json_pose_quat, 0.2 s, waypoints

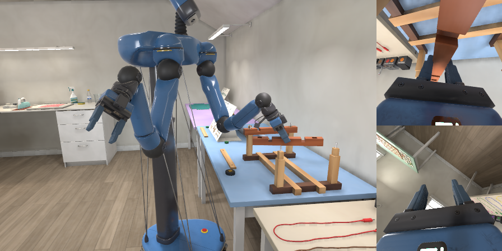R 168 -726 1206, 13 -75 -65, 44 63 -64, 60. L 582 32 1023, 50 16 -85, -19 98 8, 32. Base. Camera 681 -1190 1371, -45 86 -23, 89 46 -3
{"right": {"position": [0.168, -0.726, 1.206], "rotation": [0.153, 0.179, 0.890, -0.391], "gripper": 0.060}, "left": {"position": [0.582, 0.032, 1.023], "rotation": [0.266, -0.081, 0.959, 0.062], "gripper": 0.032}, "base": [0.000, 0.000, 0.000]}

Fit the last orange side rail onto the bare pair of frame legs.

{"right": {"position": [0.167, -0.725, 1.207], "rotation": [0.154, 0.179, 0.890, -0.391]}, "left": {"position": [0.584, 0.029, 1.028], "rotation": [0.266, -0.088, 0.958, 0.061], "gripper": 0.000}}
